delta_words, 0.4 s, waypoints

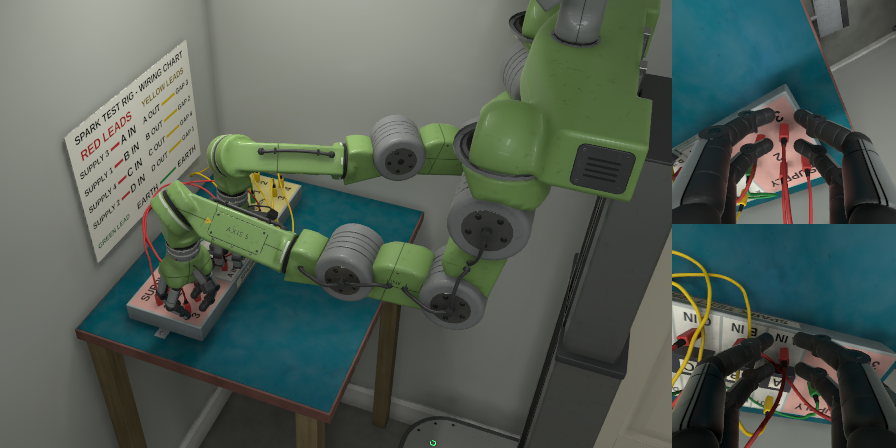R -200 1011 1101, -8 100 0, -8 -1 -100, 19, tips 18 -18 146, 18 17 146, -18 19 147, -18 -19 148. L -265 1012 965, -5 100 8, -79 1 -61, 18, tips 18 17 146, 18 -17 147, -18 -19 147, -18 19 147. Base. Camera 1092, 1 64 77, 100 -2 0

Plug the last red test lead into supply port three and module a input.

R right 7 up 55 near 3 tipleft 2 open 1t500500500i500500500m500498499r500502499 L right 7 up 56 near 3 tipaway 1 ccw 2 tipleft 1 open 1t500500500i500499500m500501500r500499499
